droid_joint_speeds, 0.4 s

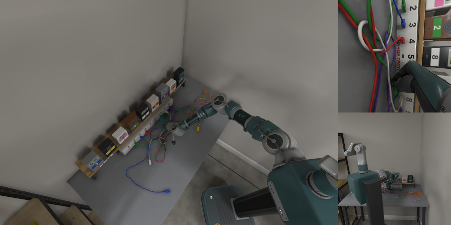R joints 42 65 -82 72 3 -49 59, 499 -590 13, -10 -70 -71, 99 -17 2, 0, tips 15 44 125, 16 57 127, 6 44 69, -10 40 62, -21 39 56. Torso joints 810. Base. Camera 526 45 1119, -6 -55 -83, -99 11 0

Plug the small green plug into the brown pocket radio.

[0.02, -0.08, 0.03, 0.10, 0.01, -0.18, -0.04, 1.00, 0.000, 0.000, 0.000, 0.000, 0.000, 0.000, 0.000, 0.000, -0.007, 0.001, 0.002, -0.008, -0.001, 0.000, -0.007, 0.000, 0.000, 0.000, -0.002]
